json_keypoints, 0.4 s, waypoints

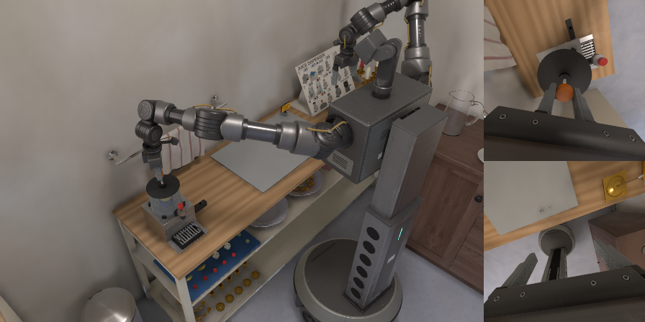R 373 -201 1174, 0 0 -100, 0 -100 0, 110. L 497 692 1036, -1 0 -100, -90 43 1, 31. Base. Camera -619 1095 2094, 61 -44 -66, -61 -79 -4
{"right": {"points": [373.1, -201.1, 1294.4, 372.9, -136.0, 1174.4, 373.0, -266.0, 1174.3]}, "left": {"points": [498.0, 691.9, 1155.6, 474.3, 702.9, 1035.7, 520.3, 681.0, 1035.4]}, "base": [0.0, 0.0, 0.000]}

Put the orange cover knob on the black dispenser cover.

{"right": {"points": [373.2, -199.9, 1295.0, 373.1, -134.9, 1175.1, 373.2, -264.9, 1175.0]}, "left": {"points": [496.0, 688.8, 1139.1, 475.3, 698.2, 1019.2, 516.0, 678.9, 1019.1]}, "base": [0.0, 0.0, 0.001]}
